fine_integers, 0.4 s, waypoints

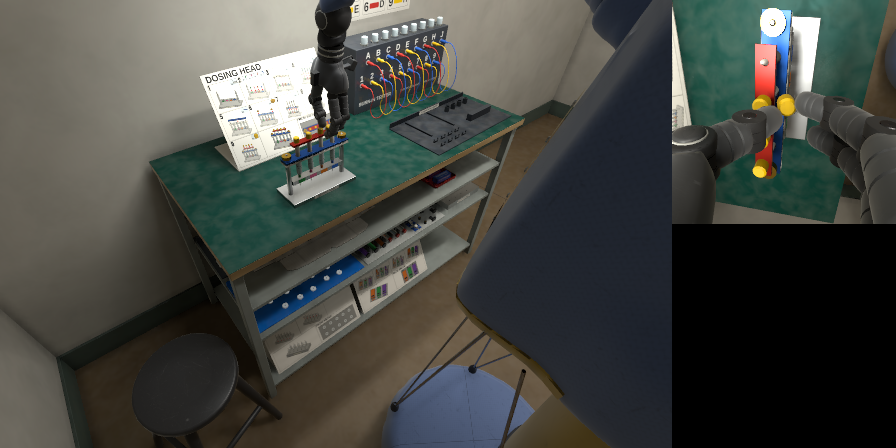R 695 -15 1017, 15 -2 -99, -98 8 -15, 15, tips 0 -13 177, 15 18 179, -15 32 178. Base. Camera 26 554 1474, 54 -49 -68, -67 -74 -1
69532,-1542,101730,-20592,22282,-1767,1529,0,-1283,17679,1517,1827,17870,-1517,3164,17828,0,0,0

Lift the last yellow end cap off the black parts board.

69537,-1585,99903,-20597,22287,-1762,1282,0,-1243,17687,1517,1571,17783,-1517,3152,17835,-2,-3,1
